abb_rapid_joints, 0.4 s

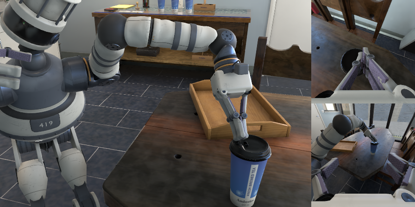R joints 149 65 107 129 129 41 1, 333 -35 358, 26 92 -30, 96 -28 -2, 120. L joints 159 -12 -66 87 95 -78 88, 580 364 207, 65 -23 -73, -34 -94 -1, 0. Torso joints 307. Camera 981 -70 551, -79 43 -43, 48 88 -1
T_ROB_R: MoveAbsJ [149.3,64.6,106.6,128.5,129.2,40.9,0.8], vmax, fine, tool0;
T_ROB_R: g_MoveTo 120.0;
T_ROB_L: MoveAbsJ [159.5,-11.7,-66.1,87.0,94.7,-78.4,87.9], vmax, fine, tool0;
T_ROB_L: g_MoveTo 0.0;
Set_torso [306.7];

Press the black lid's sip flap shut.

T_ROB_R: MoveAbsJ [149.3,64.5,106.6,128.5,129.1,40.9,0.9], vmax, fine, tool0;
T_ROB_L: MoveAbsJ [161.0,-10.2,-66.2,86.9,95.5,-77.9,85.6], vmax, fine, tool0;
T_ROB_L: g_MoveTo 40.0;
